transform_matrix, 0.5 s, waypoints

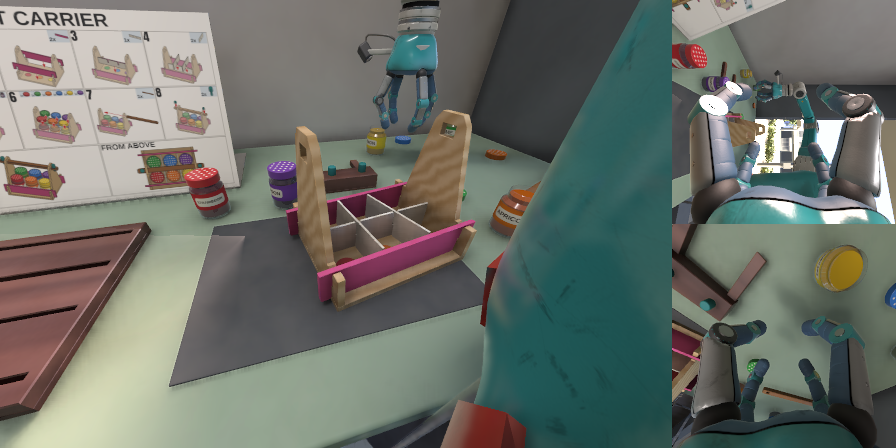R 341 -495 78, -2 0 -100, -56 -83 1, 55, tips 0 -34 123, 34 0 123, 0 35 123, -34 0 123. L 388 -20 216, 18 -98 -1, 70 12 70, 91, tips 0 52 123, 52 0 123, 0 -52 123, -53 0 123. Base. Head -49 38. Camera 134 -65 183, 52 -60 -61, -75 -66 0
right matrix: 0.828 -0.561 -0.022 0.341 -0.561 -0.828 0.004 -0.495 -0.021 0.009 -1.000 0.078; gripper: 0.055; thumb: 0.000 -0.034 0.123; index: 0.034 0.000 0.123; middle: 0.000 0.035 0.123; ring: -0.034 0.000 0.123
left matrix: 0.693 0.699 0.178 0.388 0.130 0.123 -0.984 -0.020 -0.709 0.705 -0.006 0.216; gripper: 0.091; thumb: 0.000 0.052 0.123; index: 0.052 0.000 0.123; middle: 0.000 -0.052 0.123; ring: -0.053 0.000 0.123
base: 0.000 0.000 0.000
head: -0.851 0.655

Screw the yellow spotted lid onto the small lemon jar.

right matrix: 0.719 -0.695 -0.009 0.284 -0.695 -0.719 0.000 -0.646 -0.007 0.007 -1.000 0.042; gripper: 0.056; index: 0.035 0.000 0.122
left thumb: 0.000 0.053 0.123
